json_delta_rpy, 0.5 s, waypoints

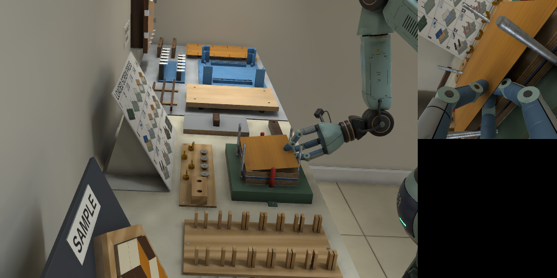R 372 -218 78, 91 13 -39, -39 -6 -92, 0, tips 0 -6 147, 6 6 146, -5 5 146. Base. Camera 473 1139 671, 9 -91 -40, -99 -12 7

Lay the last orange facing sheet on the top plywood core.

{"arm": {"position": {"x": -23.1, "y": -3.0, "z": 3.6}, "rotation": {"roll": 0.1, "pitch": 0.2, "yaw": 0.0}, "grip": 0.09, "thumb": {"thumb_x": 0.0, "thumb_y": -8.9, "thumb_z": 0.1}, "index": {"index_x": 7.4, "index_y": 1.9, "index_z": 1.0}, "middle": {"middle_x": -8.3, "middle_y": 1.9, "middle_z": 1.0}}}
